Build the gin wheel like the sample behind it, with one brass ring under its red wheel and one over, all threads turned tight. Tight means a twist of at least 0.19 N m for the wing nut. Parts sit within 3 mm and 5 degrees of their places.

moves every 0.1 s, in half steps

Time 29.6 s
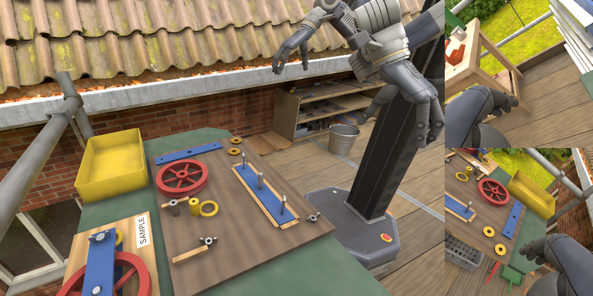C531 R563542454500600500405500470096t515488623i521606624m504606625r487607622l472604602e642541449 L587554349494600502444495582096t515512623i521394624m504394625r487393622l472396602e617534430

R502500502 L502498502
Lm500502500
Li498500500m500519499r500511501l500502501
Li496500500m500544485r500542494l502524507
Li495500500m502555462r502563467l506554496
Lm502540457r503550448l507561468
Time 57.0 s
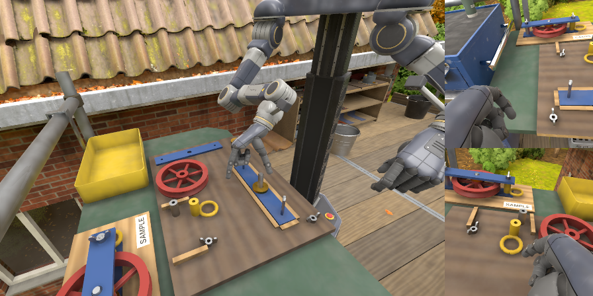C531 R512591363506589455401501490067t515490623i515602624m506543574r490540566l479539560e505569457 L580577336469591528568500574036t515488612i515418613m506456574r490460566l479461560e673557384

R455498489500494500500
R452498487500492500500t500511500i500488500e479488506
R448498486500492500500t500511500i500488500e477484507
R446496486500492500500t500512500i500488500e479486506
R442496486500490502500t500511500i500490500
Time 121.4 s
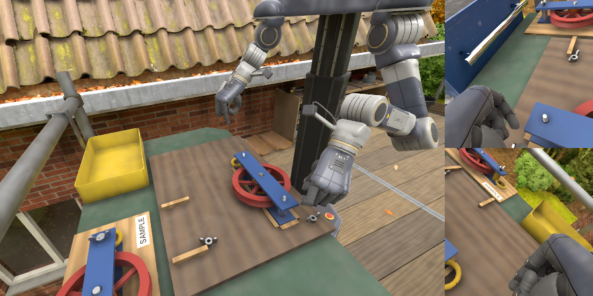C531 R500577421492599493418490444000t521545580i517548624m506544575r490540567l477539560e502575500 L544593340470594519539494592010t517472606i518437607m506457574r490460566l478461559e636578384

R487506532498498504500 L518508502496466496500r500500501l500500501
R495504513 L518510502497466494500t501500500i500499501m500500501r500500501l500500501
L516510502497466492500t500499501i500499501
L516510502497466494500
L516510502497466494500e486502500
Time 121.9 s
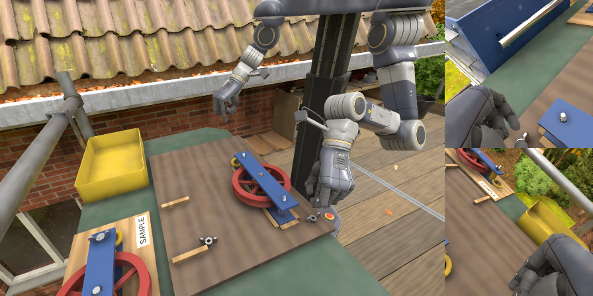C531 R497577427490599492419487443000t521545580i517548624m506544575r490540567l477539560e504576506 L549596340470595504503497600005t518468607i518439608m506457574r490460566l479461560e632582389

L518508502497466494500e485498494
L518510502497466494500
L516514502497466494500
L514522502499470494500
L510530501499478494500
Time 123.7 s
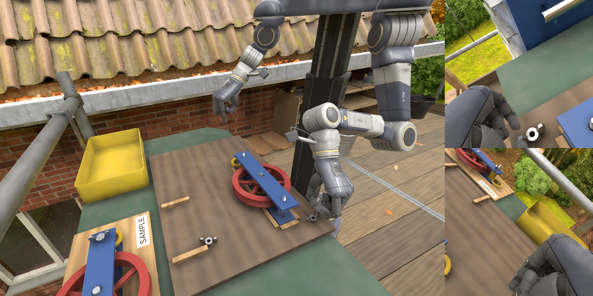C531 R497577427490599492419487443000t521545580i517548624m506544575r490540567l477539560e504576507 L554606339478597492466500594005t517468607i518438608m506457574r490460566l479461560e627583391

L504528498
L502524500
R502500500 L502514500
L502504502
hold
hold
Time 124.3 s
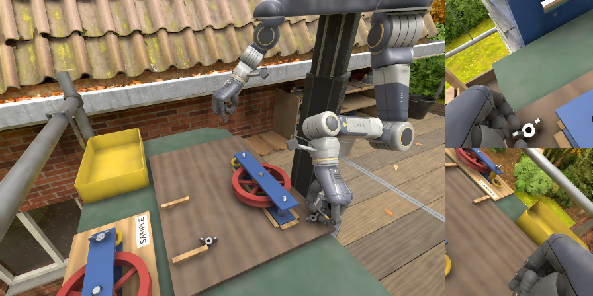C531 R497577427490599492419487443000t521545580i517548624m506544575r490540567l477539560e504576507 L555611339477597492466500594005t517468607i518438608m506457574r490460566l479461560e628584394

Lt500496500i500504500
L500500502t500495500i500505500
Li500505500
Li501505500
Li501505500
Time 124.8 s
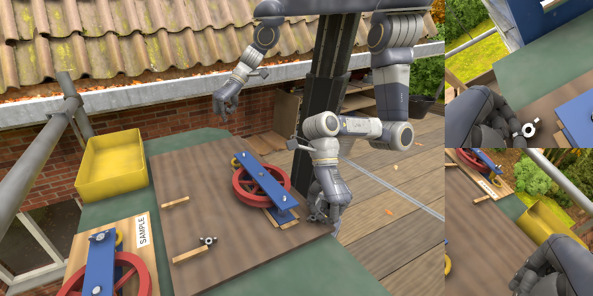C531 R497577427490599492419487443000t521545580i517548624m506544575r490540567l477539560e504576507 L555611339477597492466500594000t517463607i519444609m506457574r490460566l479461560e628584394

Lt500499499i501505499
Lt500502499i500501499
Lt500498498i500503498m500500499r500500499l500500499
Lt501495496i501505496m500500497r500500497l500500497
L502498500t501493496i501506496l501500497
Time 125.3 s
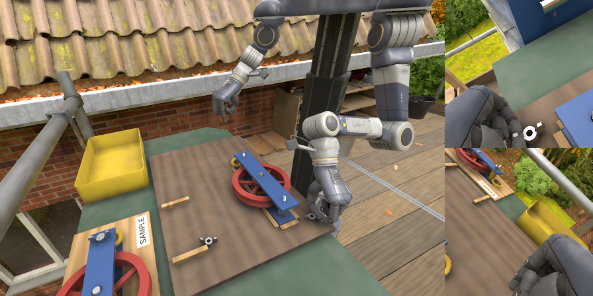C531 R497577427490599492419487443000t521545580i517548624m506544575r490540567l477539560e504576507 L555611339477597492466500594000t517463605i519447607m506457572r490460564l478461558e628584394

Lm500500497r500500497e503496494
Lt501493497i501507497m500500497r500500497l501499498
Lm500500497l501500498
L502500502m500500497r500500497l500500498
Lm500500497r500500497l500500498
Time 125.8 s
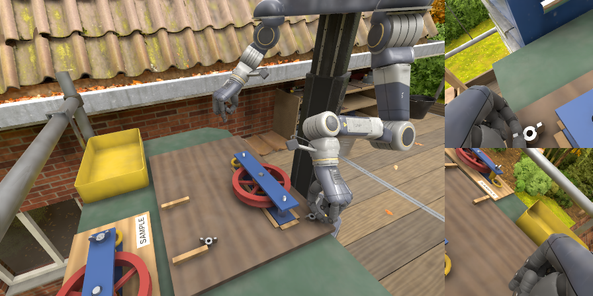C531 R497577427490599492419487443000t521545580i517548624m506544575r490540567l477539560e505576507 L555611339477597492466500594000t517463606i519448608m506457567r490460560l479460554e629584393

hold
Lm500500497r500499498l500499498
L500496500
L500490500
L502470502m500499499r500499498l500499499
L502448502498502500500
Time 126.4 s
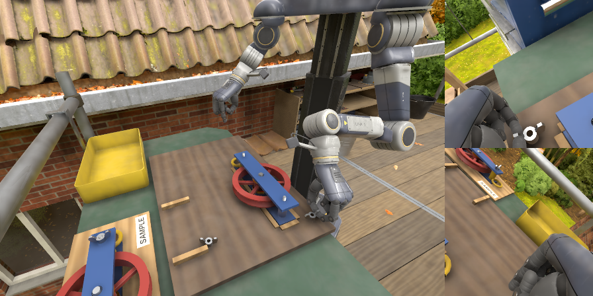C531 R497577427490599492419487443000t521545580i517548624m506544575r490540567l477539560e505576507 L555608339477597492466499594000t517463606i519448608m507456564r490459557l478459552e628583392

L496440500498512500500
L490444499498524500500m500499499r499498499l500499499e504486467
L488458499498532500500
L488476499498534500500
L486486500498536502500
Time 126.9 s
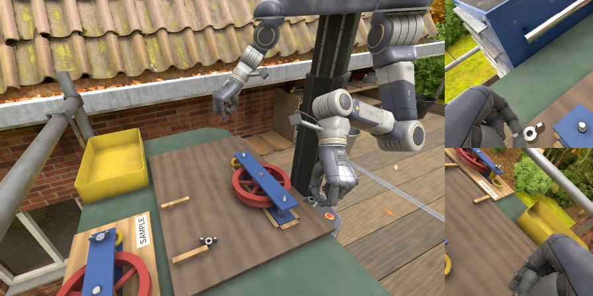C531 R497577427490599492419487443000t521545580i517548624m506544575r490540567l477539560e504576507 L552595339476597496487501599000t517463606i519448608m507455562r490457556l478458551e630581387

L486490500498536502500
L486492500498534500500
L486492500498534500500
L486492500498536500500e516488484
L486492498498536502500
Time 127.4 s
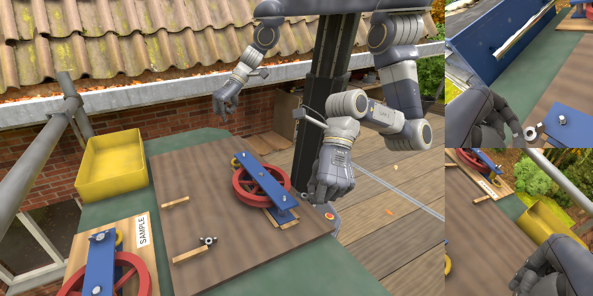C531 R497577427490599492419487443000t521545580i517548624m506544575r490540567l477539560e504576507 L547593338475597503522503598000t517463606i519448608m507455562r490457556l478458551e634579385

L486490498498536502500
L486490500500534500500
L486492500498534500500
L484492500498536502500
L484492500500536502500e511478475
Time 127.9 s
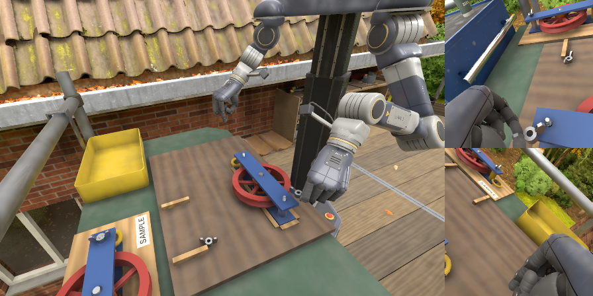C531 R497577427490599492419487443000t521545580i517548624m506544575r490540567l477539560e504576507 L543591338477597510553504584000t517463606i519448608m507455562r490457556l478458551e637575380

L486490500500536502500e509476471
L486492500498534502500e505478473
L486492500498534502500
L484492502500536502500
L484492500500536502500
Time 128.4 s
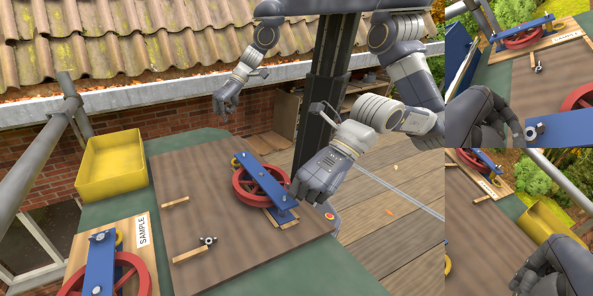C531 R497577427490599492419487443000t521545580i517548624m506544575r490540567l477539560e504576507 L539589338480597517579505562000t517463606i519448608m507455562r490457556l478458551e638569372

L484492500498534502500
L486490500498534502500
L486492500500536502500
L486496500500534502500
L488506501498528502500
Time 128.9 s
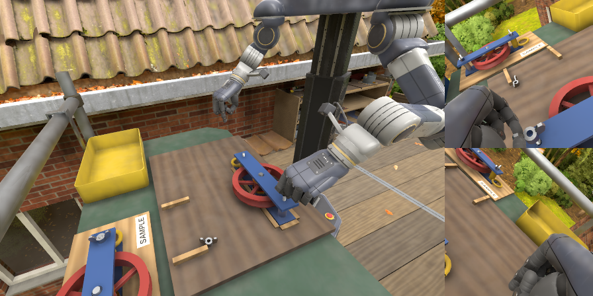C531 R497577427490599492419487443000t521545580i517548624m506544575r490540567l477539560e504576507 L534588337485596522594507532000t517463606i519448608m507455562r490457556l478458551e634563365

L490516501498520502500e489492491
L496512502500510502500
hold
hold
hold
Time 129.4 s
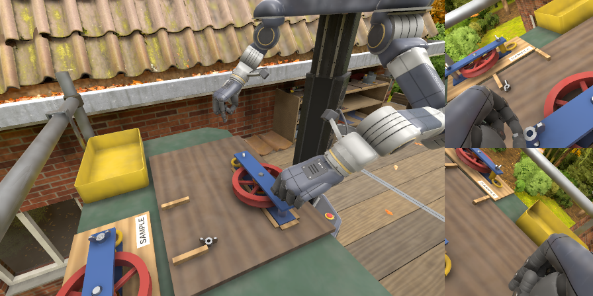C531 R497577427490599492419487443000t521545580i517548624m506544575r490540567l477539560e504576507 L533590338486596523597508523000t517463606i519448608m507455562r490457556l478458551e632562364

L500506500502500502500
L500512500505500506500
L500514502504500504500
L502512502
hold
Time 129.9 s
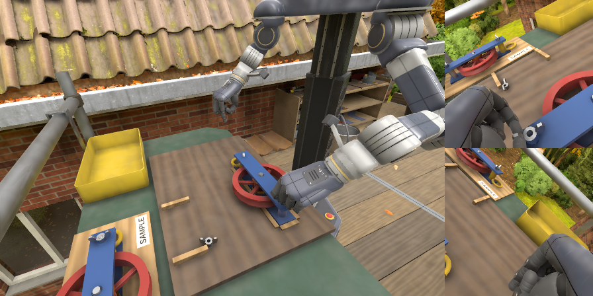C531 R497577427490599492419487443000t521545580i517548624m506544575r490540567l477539560e504576507 L533593337485595526597509523000t517463606i519448608m507455562r490457556l478458551e632564366

hold
Lt502493497i502507495
hold
L500500502t501494498
L500502504t501493497i499508495
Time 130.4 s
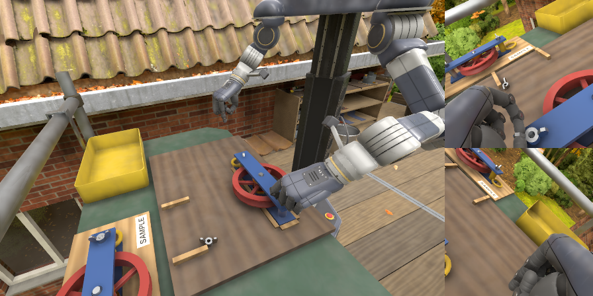C531 R497577427490599492419487443000t521545580i517548624m506544575r490540567l477539560e504576507 L533594337484595526597509524000t518463606i523448607m507455562r490457556l478458551e632564366

L502506504i498507496
hold
Li496507495
Lt503493497
hold
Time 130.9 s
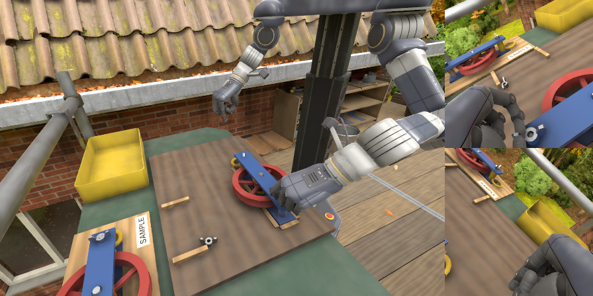C531 R497577427490599492419487443000t521545580i517548624m506544575r490540567l477539560e504576507 L533594337485595526597509524000t518463606i523448608m507455562r490457556l478458551e632564366

Lt502494498
Lt500498499i498503498
Lt500501500i500499500
Lt500502500i501498500
Lt500504500i501497500
Lt500505500i501496500
Li498490500m500501505r500502504l500502503
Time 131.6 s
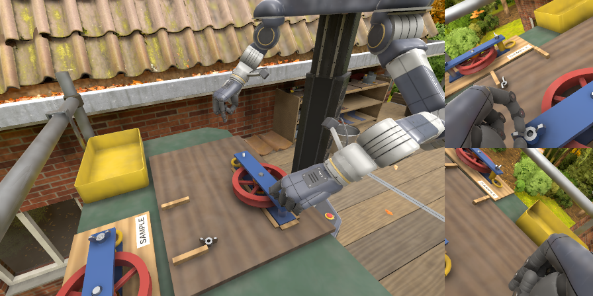C531 R497577427490599492419487443000t521545580i517548624m506544575r490540567l477539560e504576507 L533594338485595526597509523002t517467606i524445607m507455562r490457556l478458551e632564366

Lt500502500i495491500m500502507r500501504l501503505
Li495495500m500501508r500502507l500501503
Li497500500m500500506l501501505
Li498501500m500500504r500500503
Lm500500503r500500502l501501504
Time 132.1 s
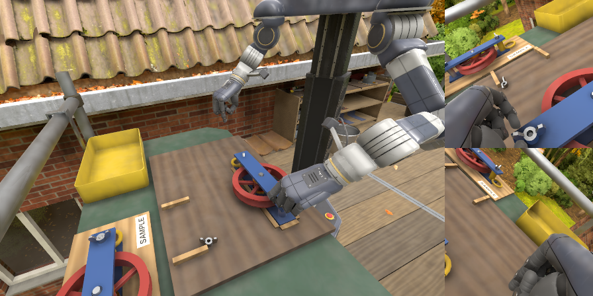C531 R497577427490599492419487443000t521545580i517548624m506544575r490540567l477539560e504576507 L533595338485595526597509523007t517468606i519437608m507456572r490460563l478460557e632564366

L500492502r500500502
L498472500
L496454498500496500500r500500501
L483462496502484502500r500500501
L469480491504472502500
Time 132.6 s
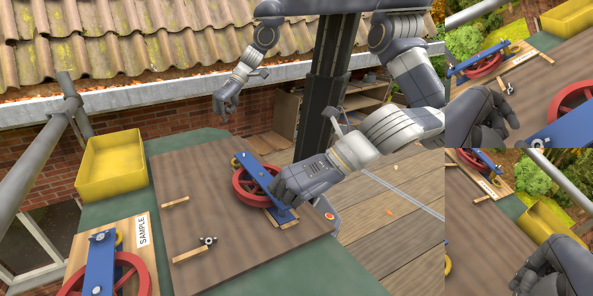C531 R497577427490599492419487443000t521545580i517548624m506544575r490540567l477539560e504576507 L532588337484595525596510526006t517468606i518438608m507457574r490459565l479461559e631562364

L460498488506466499500e481494492
L459508488506466499500
L460514488504466500500
L461514490504464500500
L460512488504464500500
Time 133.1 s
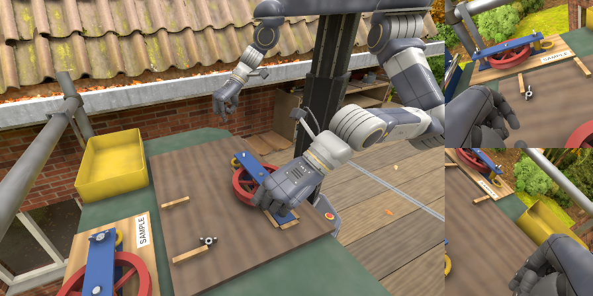C531 R497577427490599492419487443000t521545580i517548624m506544575r490540567l477539560e504576507 L519589333475594524581507558006t517468606i518438608m507457574r490460566l479461559e625562363

L460512488504466502500
L460514488504466502500
L462514488504464502500
L463512490502464502500
L461512490502464502500e456494503
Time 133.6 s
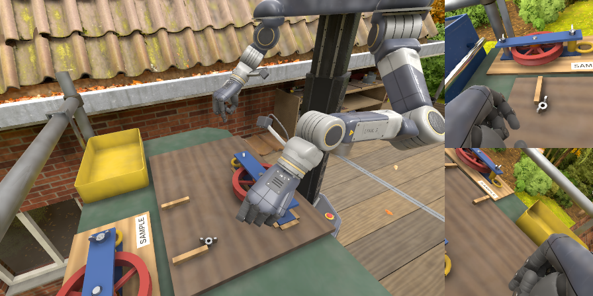C531 R497577427490599492419487443000t521545580i517548624m506544575r490540567l477539560e504576507 L509593330468593519560504580006t517468606i518438608m507457574r490460566l479461559e614562365

L461512490504464504500e454490503
L460512488504466504500
L460512488502466502500
L462514488502464502500
L463516490504464504500
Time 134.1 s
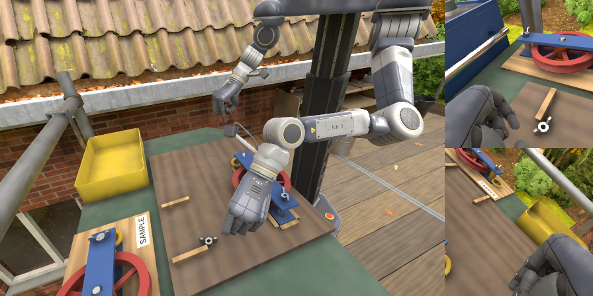C531 R497577427490599492419487443000t521545580i517548624m506544575r490540567l477539560e504576507 L496597326461592509527502596006t517468606i518438608m507457574r490460566l479461559e600560367

L463518490502466504500
L471524493500474502500
L483530496500484502500
L494520499
L502506500
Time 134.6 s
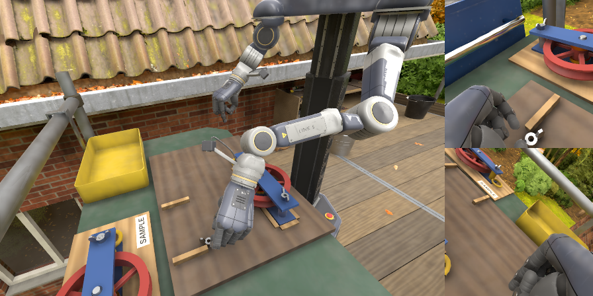C531 R497577427490599492419487443000t521545580i517548624m506544575r490540567l477539560e504576507 L489604324458591503507500600006t517468606i518438608m507457574r490460566l479461559e589557371

hold
hold
L500512500502500500500
L500526500
L502528500
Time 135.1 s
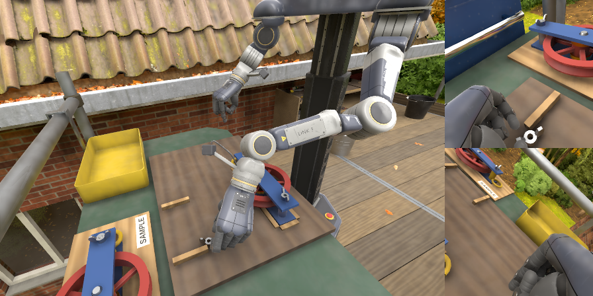C531 R497577427490599492419487443000t521545580i517548624m506544575r490540567l477539560e505576507 L489607323458591504507499600006t517468606i518438608m507457574r490460566l479461559e588557371

L502524502
L502514502
hold
hold
hold
Lt500495500i500505500
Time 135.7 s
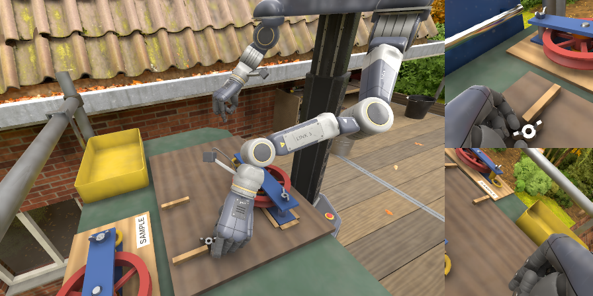C531 R497577427490599492419487443000t521545580i517548624m506544575r490540567l477539560e505576507 L489611323458591503507500600006t517468606i518438608m507457574r490460566l479461559e588558372

hold
Li500505500
Li500505500
Li501505500
Lt500499500i501505500
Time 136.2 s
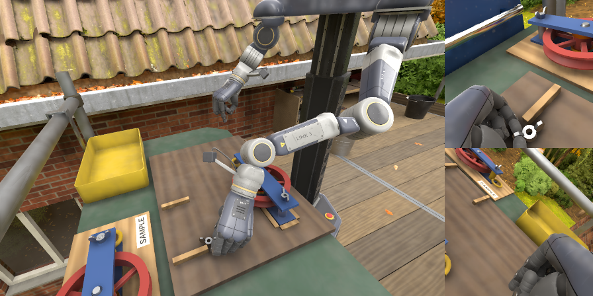C531 R497577427490599492419487443000t521545580i517548624m506544575r490540567l477539560e505576507 L489611323458591503507500600000t517463606i519445608m507457574r490460566l479461559e588558372

Lt500498500
Lt500500499i500501499
Lt501497497i501504497m500500498r500500498l500500498
Lt501494496i501506495m500500497r500500497l501500497
Li501506496m500500497
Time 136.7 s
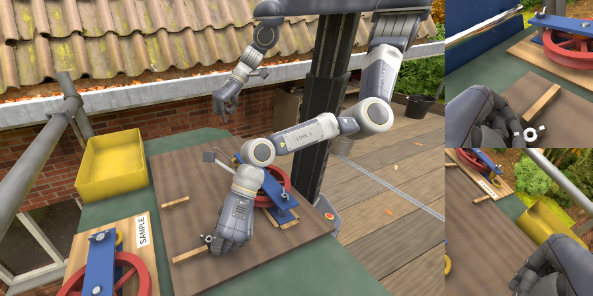C531 R497577427490599492419487443000t521545580i517548624m506544575r490540567l477539560e505576507 L489611323458591504507500600000t518463605i519447607m507456572r490460564l479461557e588558372

Lt501493497i501507496m500500497r500500497l501499497
Lm500500497r500500497
Lm500500497l500500498
Lm500500497r500500497l500500498
hold
Lm500500497r500499497l500499498
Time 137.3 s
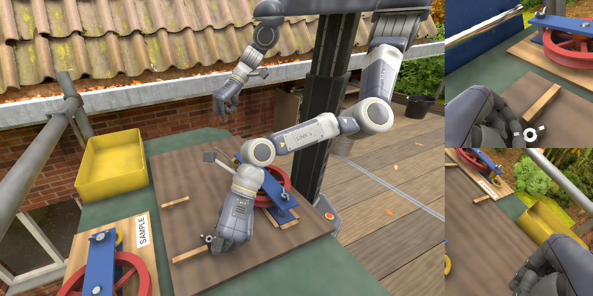C531 R497577427490599492419487443000t521545580i517548624m506544575r490540567l477539560e505576507 L489611323458591503507500600000t517463605i519447608m507456567r490460559l479460553e588558372

L502494502
L505482506500502500500m500500497r500499498l500499498
L507462513500508500500e517498486
L511458527498518500500e531506485
R502498502 L515468543498528500500m500499499r500499499l500499499e543516489
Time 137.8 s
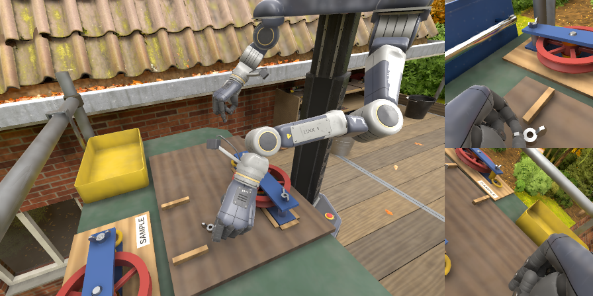C531 R497577427490599492419487443000t521545580i517548624m506544575r490540567l477539560e504576507 L490604326458591506514500599000t517463605i519447608m507456563r490459557l478459551e592559370

L518480552500536502500
L520482552500538502500
L520484552498538502500
L518484554498538502500
L518484554500536502500
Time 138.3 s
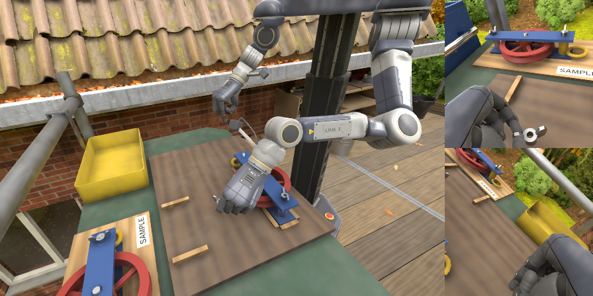C531 R497577427490599492419487443000t521545580i517548624m506544575r490540567l477539560e504576507 L495599343462590520550502586000t517463605i519447608m507455563r490458556l478458551e605565369

L518484554500536500500e531502493
L518484554498538500500e529498491
L518484552498538502500e525498493
L518484554500538502500
L520484554500538502500
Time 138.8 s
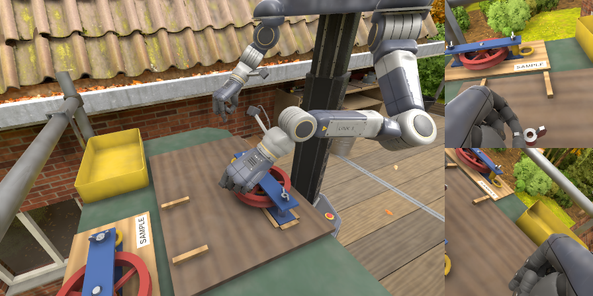C531 R497577427490599492419487443000t521545580i517548624m506544575r490540567l477539560e504576507 L500595358470590531577504563000t517463605i519447608m507455563r490458556l478458551e613565368

L520484552500536502500
L518484554500536502500
L518484554500538502500
L518482554500538502500
L518482552500536502500e501490490
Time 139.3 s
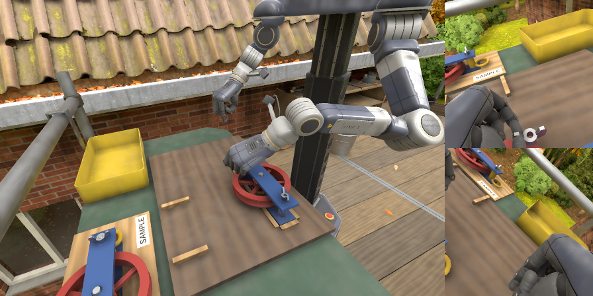C531 R497577427490599492419487443000t521545580i517548624m506544575r490540567l477539560e505576507 L505591371479590539593506536000t517463605i519447608m507455563r490458556l478458551e616565367

L516484555500536502500e499488490
L518484554500538502500
L518484554500538502500
L515494549500532502500
L512508537500524500500
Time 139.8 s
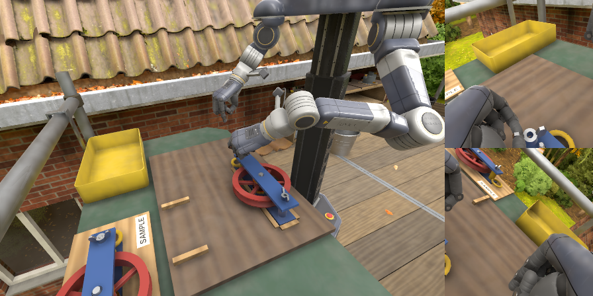C531 R497577427490599492419487443000t521545580i517548624m506544575r490540567l477539560e505576507 L510588387493590543600508500000t517463605i519447608m507455563r490458556l478458551e615564366

L509514523500516500500
L503508510
hold
hold
L500506500502500498500
L500512502504500496500
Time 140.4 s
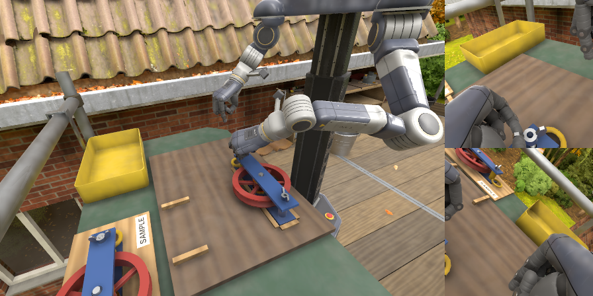C531 R497577427490599492419487443000t521545580i517548624m506544575r490540567l477539560e505576507 L511591389496590544600507495000t517463605i519447608m507455563r490458556l478458551e614564366

L500514502502500496500
L500512500
hold
L502500502
hold
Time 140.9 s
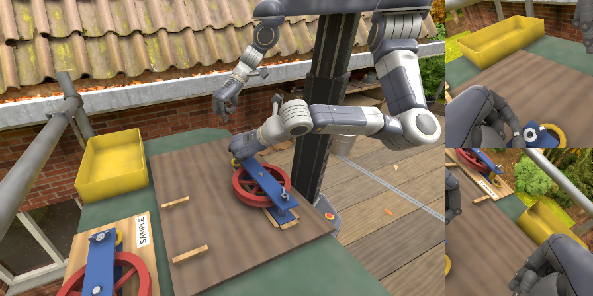C531 R497577427490599492419487443000t521545580i517548624m506544575r490540567l477539560e505576507 L510593389497589545600505495000t517463605i519447608m507455563r490458556l478458551e614565367

hold
L502502500
L502506502
L502506502
hold
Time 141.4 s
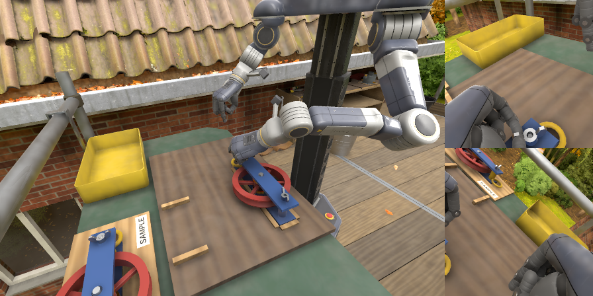C531 R497577427490599492419487443000t521545580i517548624m506544575r490540567l477539560e505576507 L510595389497589545600505495000t517463605i519447608m507455563r490458556l478458551e614565367

hold
Lt501495498i501506497r500499500
Lt500498499i500502499
Lt500501500i500499500r500501500
Lt500502500i500498500r500501500
Lt500504501i500496500
Lt500504502
Lt500502500i499495500m500501502r500500502l500501501
Lt500499500m500501506r500501504l500501503
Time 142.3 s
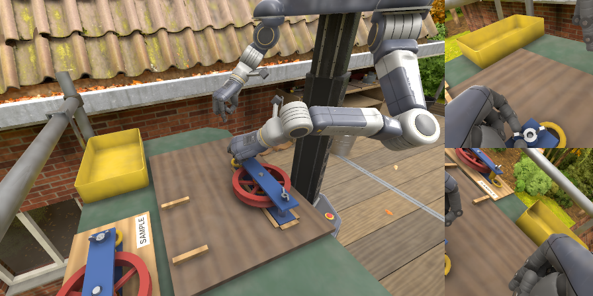C531 R497577427490599492419487443000t521545580i517548624m506544575r490540567l477539560e505576507 L510595389497589545600505495003t517467607i519443608m507456563r490458556l478458551e614565367

Lm500501508r500503504l501502506
L502496500i500499500m500501507r500501506l500501504
L502494500m499500505l500500502
L502480500l500500502
L505466493498500502500m500499502r500500502
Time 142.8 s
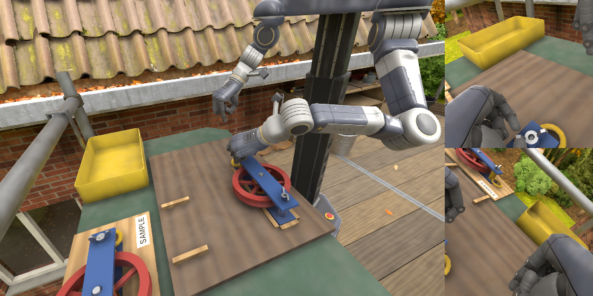C531 R497577427490599492419487443000t521545580i517548624m506544575r490540567l477539560e505576507 L511593389497589545600505495002t517466606i518440608m506457573r491460564l478460556e614564367

L513466474492498505500r500500502e514486484
L520474458489496507500l500500502
L518490464491498507500
L513502474492500505500l501501502
L507504489496500502500
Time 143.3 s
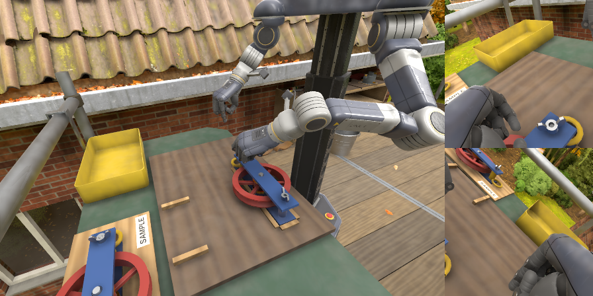C531 R497577427490599492419487443000t521545580i517548624m506544575r490540567l477539560e504576507 L514588380492592537599510497003t517466606i518440608m507456574r491460565l479461559e619563365

hold
hold
hold
Lt504499501i499497502m500500502
Lt524488502i498480509m499498517r499501507l500500501
Lt541472495i500448508m497474544r498494532l500500514
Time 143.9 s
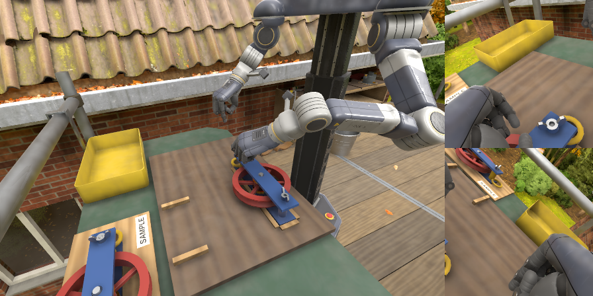C531 R497577427490599492419487443000t521545580i517548624m506544575r490540567l477539560e504576507 L514588380492592537599510497003t525463608i517434612m506457579r490460567l479461560e619563365

Lt542456482i507429491m496422544r494454553l492479540
Lt522449470i507444482m499395508r490402528l481436536
Lt498455469i508470482r490407499l480419508
Lt492474480i505489490r500443477l488444489
Lt496491492i502500500m501494494l498480489
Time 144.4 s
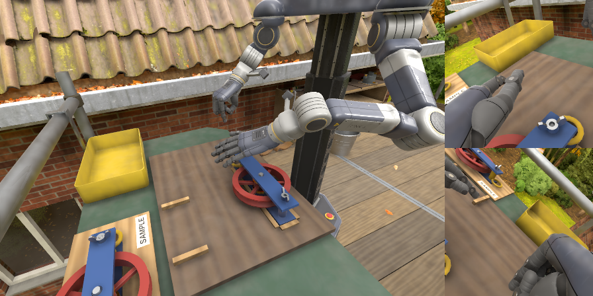C531 R497577427490599492419487443000t521545580i517548624m506544575r490540567l477539560e504576507 L514588380492592537599510497030t561398574i526358599m504349605r481359601l459383591e619563365

Lt499507505i494523518m500521514r503504503l501499499
Lt494522513i491555529m499569519r503549521l503522512
Lt482536514i492580522m501598486r506591501l511558508
Lt469543503i498569507m502579457r507588462l516573477
Lt471534495i501540497m503536457r505550451l513552460
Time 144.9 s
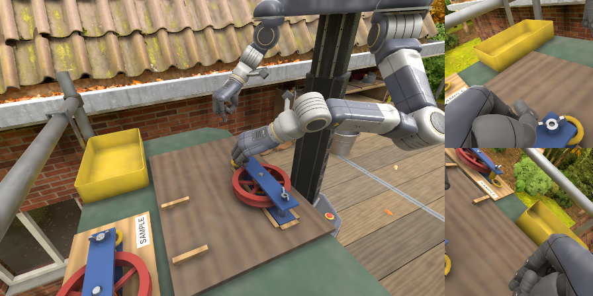C531 R497577427490599492419487443000t521545580i517548624m506544575r490540567l477539560e504576507 L514588380492592537599510497000t537439587i517443627m506454589r489457588l472455586e619563365

Lt481522495i501514497l508518464
Li500504499m500502493l503502487
Lt493504497m500500495r500500494l501500495
R509500489498496502500 L507496487496500504500t497502497r500499495l501500497
R523502467496494504500 L518490464489498507500t497501498
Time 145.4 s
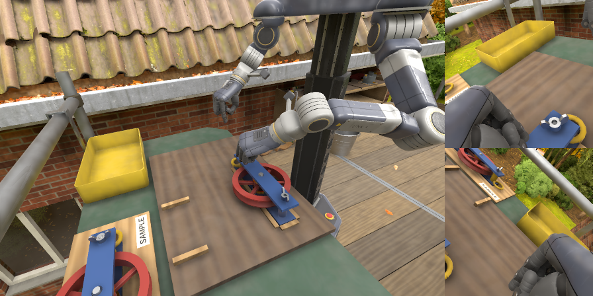C531 R498577426489599491420486442000t521545580i517548624m506544575r490540567l477539560e504576506 L514588379491593536599512496000t522456583i517451625m506456575r490460567l478462561e620564365

R534504446495490507500 L530486440483496512500t499500498
R545506429491488511500 L536482422480496516500e544500499
R548506420489486511500 L539480413476494517500
R550506420489484511500e491496437 L539480413476494517500
R548508422489486511500e491492439 L537480415476496517500
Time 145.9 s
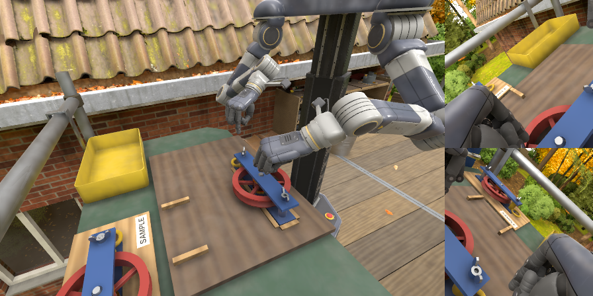C531 R510579404481596482430473434000t521545580i517548624m506544575r490540567l477539560e502576490 L524583354474595515596527497000t521456581i517452625m506456575r490460566l478462560e631564366

R546510425489486511500e498492442 L537482417475496515500
R536516442491488509500e502496462 L529494434481496512500
R521526468494494505500 L518514460489498509500
R509524489496498502500 L508522483494498505500
R502512500
